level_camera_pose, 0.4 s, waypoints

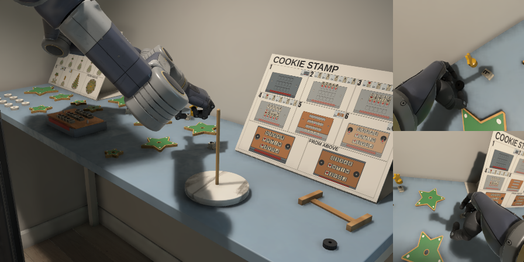R -9 386 1161, -7 94 34, 96 -2 28, 23, tips 17 20 106, 17 74 107, 6 44 74, -10 40 66, -21 39 60. L -82 470 1479, 0 100 0, -62 0 -78, 23, tips 16 -20 107, 17 -73 108, 6 -43 74, -10 -40 66, -21 -39 60. Base. Camera 473, 0 34 94, 100 0 0
R498597540493594534596498528023t500500500i500500500m500500500r500500500l500500500 L480618620500600500438500422023t500500500i500500500m500500500r500500500l500500500 B500500500

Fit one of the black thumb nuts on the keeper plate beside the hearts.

R498596540493594534596498528024 L480619620500600500438500422023t500500499m500501500r500500501
